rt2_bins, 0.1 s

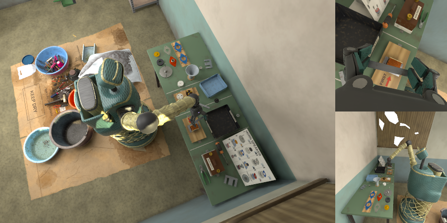R 593 -405 179, 11 -55 -83, -98 -21 0, 97. Base. Camera 267 -707 1648, 7 30 -95, 95 -32 -3

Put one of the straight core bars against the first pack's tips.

0 122 114 122 127 128 119 66 128 128 128
